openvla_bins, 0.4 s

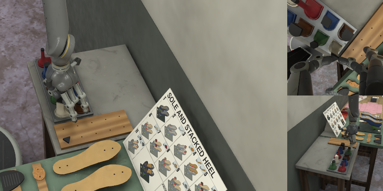R -307 17 1747, -12 67 74, 78 52 -34, 17, tips 0 -21 158, 30 95 176, 0 19 160, -30 94 176. Base. Camera 1437, 12 -66 -74

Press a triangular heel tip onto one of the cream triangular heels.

129 122 123 128 128 128 35 128 126 128 128 133 126 128 131 129 128 133 126 128 128 128
